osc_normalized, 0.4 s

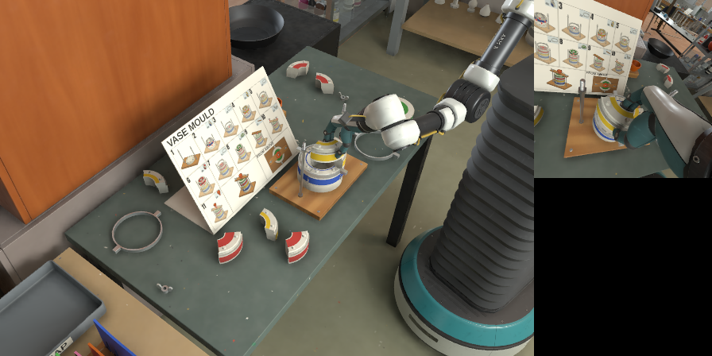R 551 -321 176, 24 -5 -97, -22 -98 -1, 26, tips 15 26 124, 23 67 125, 6 66 125, -10 43 56, -22 42 51. Base. Camera 1345 377 1148, -43 -54 -72, -78 62 0

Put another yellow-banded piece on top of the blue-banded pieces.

[-0.006, -0.002, -0.040, -0.006, -0.008, -0.014, 0.78, 0.000, 0.000, 0.000, 0.000, 0.000, 0.000, 0.000, 0.000, 0.000, 0.000, 0.000, 0.000, 0.000, 0.000, 0.000, 0.000, 0.000, 0.000]
